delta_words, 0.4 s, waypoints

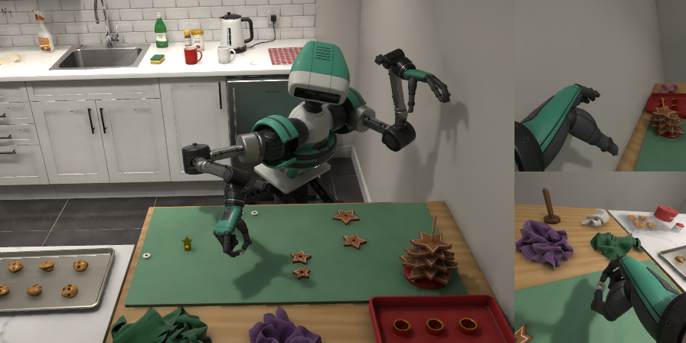R -75 984 1290, 33 91 -27, -63 -1 -78, 8, tips 18 31 106, 18 63 108, 6 45 65, -10 42 58, -22 41 52. L 515 702 1674, 9 77 -63, -64 53 56, 96, tips 15 12 123, 21 -106 124, 4 -106 125, -12 -107 122, -28 -104 102. Base. Camera 1093, -1 49 87, 100 3 0

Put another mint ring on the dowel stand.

R right 120 up 32 near 2 ccw 9 close 8t500503499i501497499m500500500r500500501l500500500 L right 0t500500500 B500500500
